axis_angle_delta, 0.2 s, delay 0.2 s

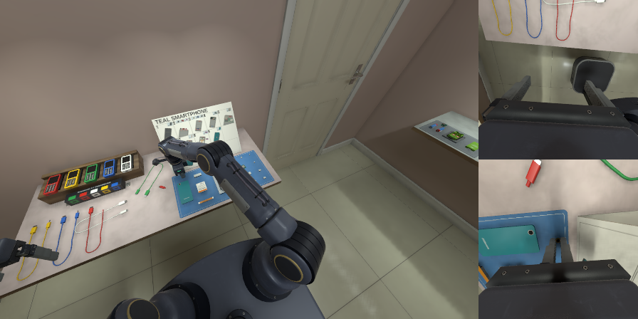R 623 52 14, 0 0 -100, 100 1 0, 9. L 324 470 225, 0 0 -100, 0 -100 0, 110. Base. Head -24 50. Camera 44 -29 736, 59 -26 -77, -40 -92 0

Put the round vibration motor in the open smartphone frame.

right position: 0.0 0.0 0.3; gripper: 0.6
left position: 0.0 0.0 0.0; rotation: 0.97 -0.24 -0.01 0.1
base: 0.0 0.0 0.0
